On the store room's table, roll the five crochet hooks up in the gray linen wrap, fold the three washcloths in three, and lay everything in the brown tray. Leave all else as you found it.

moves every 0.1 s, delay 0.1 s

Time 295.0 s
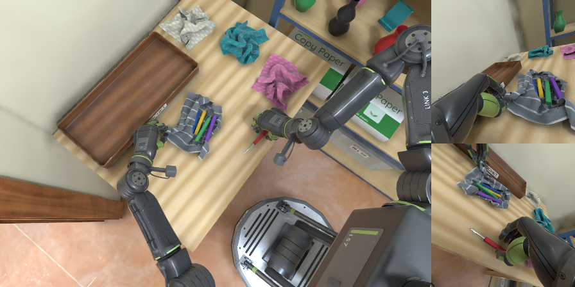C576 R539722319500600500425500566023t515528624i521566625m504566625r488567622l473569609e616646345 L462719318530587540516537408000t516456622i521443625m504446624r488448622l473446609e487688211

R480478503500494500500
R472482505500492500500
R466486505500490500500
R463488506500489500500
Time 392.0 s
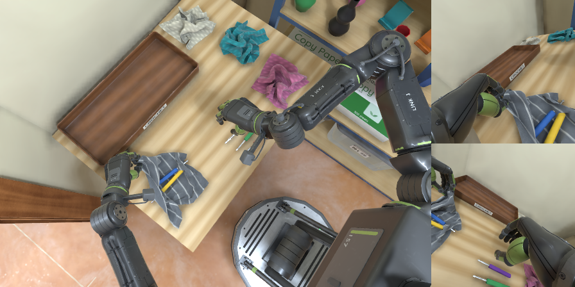C576 R510695316483599504429486569026t515526625i521567625m504567625r487568621l473571609e598649343 L444713293522593530534522409000t516456622i521443625m504446624r488448622l473446609e475680188

hold
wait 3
R495500495501500499500r500499500l500499500 L500499499
R490502490501500497500 L500499499500501500500
R485503485502500496500 L500499498
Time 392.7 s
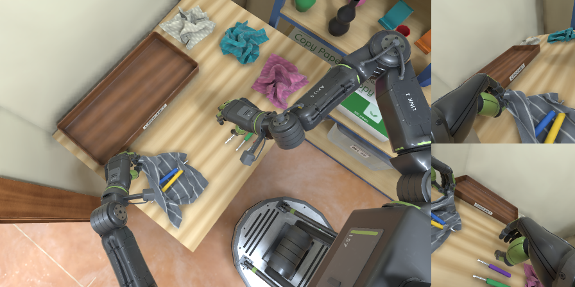C576 R510695315484599504429486569026t515526625i521567625m504567625r487568621l473570609e597649343 L444713293522593530534522409000t516456622i521443625m504446624r488448622l473446609e475680188

R482504482502500497500t500501499i500499500m500499500l500499500e468498490 L500499498501501500500
R480505480503500496500e464498487 L499500498501501500500
R478505479503500496500t500502500m500501500r500499500e464498485 L499500498501501500500
R476508478503500495500t500501500m500499500 L500499498501501500500e499500501
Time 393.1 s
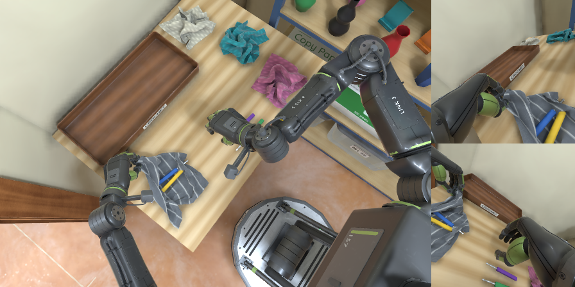C576 R501698307491599508428488568024t515527624i521566625m504567625r487567621l473569609e579648337 L443713292522592531533523408000t516456622i521443625m504446624r488448622l473446609e475680189

R475509477504500495500t500499500i500499500m501500500l500499500 L500499497501501500500
R474508475504499495500t499500500m500498500 L498497498501502501500
R474512475504499495500t500501500m500501500r500499500 L500502498500502500500
R473511476504500495500t500506499i500498499m500499500 L500499499
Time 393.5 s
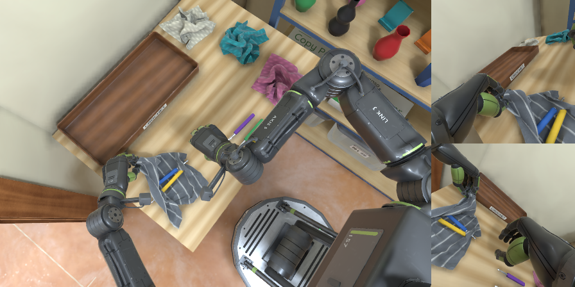C576 R492702299498599512427490567024t515527624i521566625m504566625r487567621l473569610e567648330 L443713291523592531531524408000t516456622i521443625m504446624r488448622l473446609e475680188

R474512476504500495500t500501500i500499500m500501500l500499500 L500499498501501500500
R475513477505500495500t500503500i500498500m500498500 L500499498
R475513478505500495500t500498500i500502500m500501500 L500499498501501500500
R477513480504500496500t500503500i500499500m500499500 L500499498501502500500
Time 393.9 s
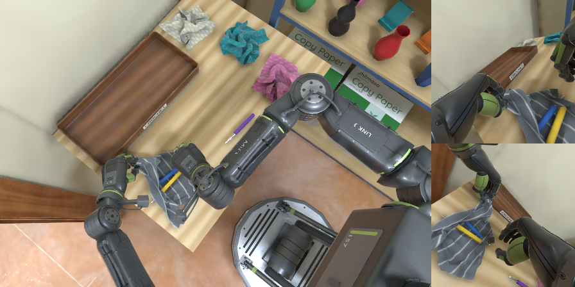C576 R480707289506598518426492567020t515530624i521564625m504566625r487566621l473568610e552651316 L442714291524592532530524408000t516456622i521443625m504446624r488448622l473446609e476680188

R479514481504499496500t500499500i500501500m500499500e480516467 L500499499
R481513484504499497500e483521468 L500499499
R484512486504500497500t500499500m500501500r500499500l500499500e488523470 L501499499501501501500
R487509489503500498500t500499500i500499500m500499500e490520473 L501499499
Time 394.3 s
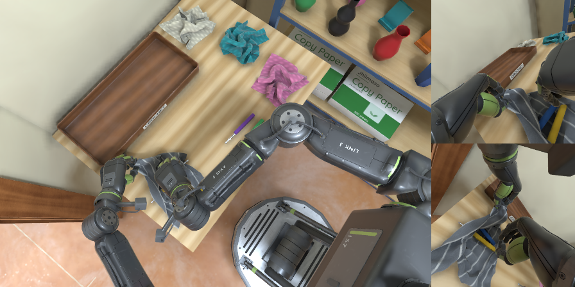C576 R469714280513596525425493566020t515530624i521565625m504565625r487566621l473568610e541659298 L441714290524591532528525407000t516456622i521443625m504446624r488448622l473446609e476681189

R490508491502500499500i500499500e492517477
R495504495501500499500 L501499500
L501498500
hold
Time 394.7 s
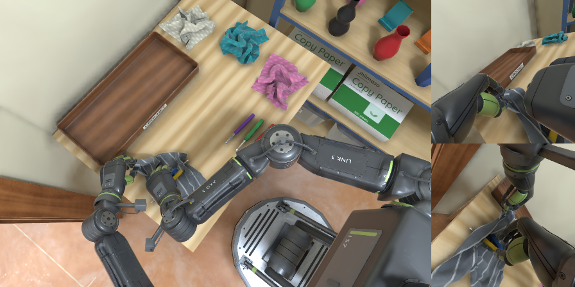C576 R465717277516595527425493566020t515529624i521564625m504564625r487565621l473567610e540664292 L441714290524591533527526407000t516456622i521443625m504446624r488448622l473446609e476681188

hold
R501499500
hold
L502498500
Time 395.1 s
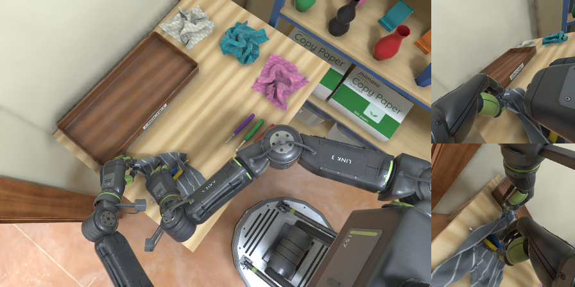C576 R465717277516595528425493566020t515529624i521564625m504564625r487565621l473567610e540664292 L441714290524591533527526407000t516456622i521443625m504446624r488448622l473446609e476681189

hold
hold
hold
hold
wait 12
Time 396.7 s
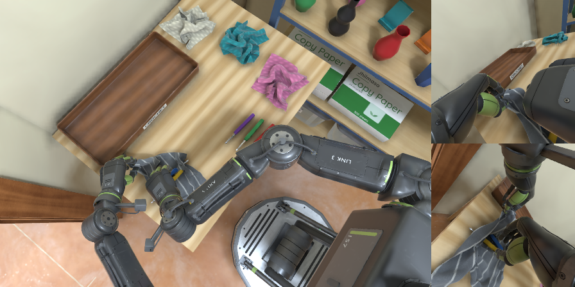C576 R465717277516595528425493566020t515529624i521564625m504564625r487565621l473567610e540664292 L441714290524591533527526407000t516456622i521443625m504446624r488448622l473446609e476681188

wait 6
R501502500
R501505500
R501508500
R501509500
R501510500
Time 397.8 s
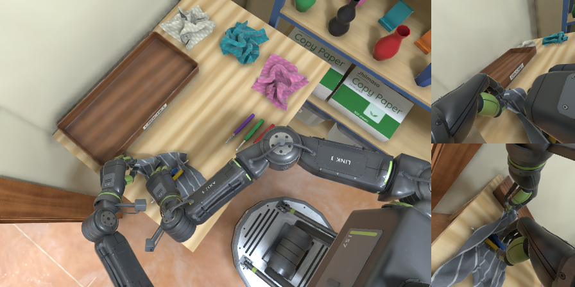C576 R465719277516595528425493566020t515529624i521564625m504564625r487565621l473567610e540665291 L441714290524591533527526407000t516456622i521443625m504446624r488448622l473446609e476681188

R502511500
R502511500
R501510500
R501508500e502512496
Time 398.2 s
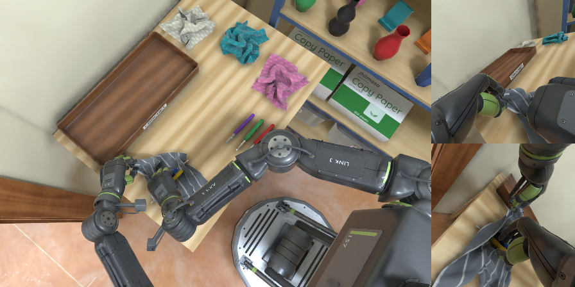C576 R465725277516595528425493566020t515529624i521564625m504564625r487565621l473567610e540668290 L441714290524591533527526407000t516456622i521443625m504446624r488448622l473446609e476681188

R501506500e502512496
hold
Ri500502501
R501502501500500500500m500502501 L501499501
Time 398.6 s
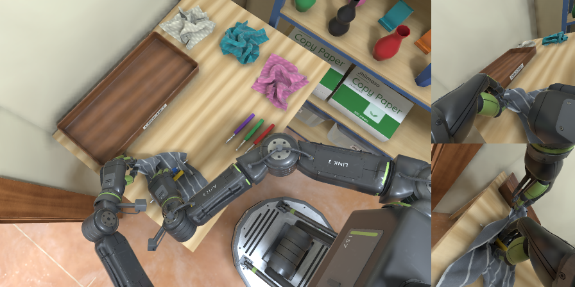C576 R465727276515595528425493566019t515529624i521563625m504563625r487565621l473567610e540671289 L441714290524591533527526407000t516456622i521443625m504446624r488448622l473446609e476681189

Ri500502501
hold
Ri500502500
Rm500502501
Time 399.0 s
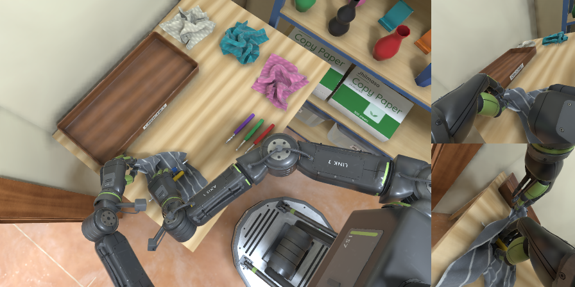C576 R465727277515595528425492566019t515529624i521564626m504564625r487565621l473567610e540671289 L441714290524591533527526407000t516456622i521443625m504446624r488448622l473446609e476681189

hold
Rm500501501r500499500l500498500
Rt500502500i500498500m500499500r500494500l500494500
Rt501507498i500496499m500498499
